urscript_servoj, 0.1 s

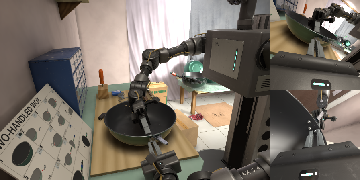R joints 82 -1 -119 65 13 25 -165, 574 212 87, -5 96 -29, 28 29 92, 12. L joints 62 49 -92 66 4 75 -103, 571 262 69, -2 -100 1, -97 2 23, 7. Torso joints 599. Base. Camera 700 728 475, -15 -92 -36, -98 18 -5
servoj([1.4374, -0.0098, -2.0725, 1.1281, 0.2301, 0.4320, -2.8841]) # right
rq_move(227) # right
servoj([1.0783, 0.8632, -1.6007, 1.1509, 0.0620, 1.3020, -1.7926]) # left
rq_move(239) # left
set_torso([0.599])
set_base([0.000, 0.000, 0.0000])

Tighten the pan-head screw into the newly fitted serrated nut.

servoj([1.4436, -0.0362, -2.1198, 1.1003, 0.2878, 0.4338, -3.0282]) # right
servoj([1.0792, 0.8642, -1.6031, 1.1512, 0.0637, 1.3035, -1.7961]) # left
rq_move(255) # left
set_base([0.000, 0.000, 0.0004])
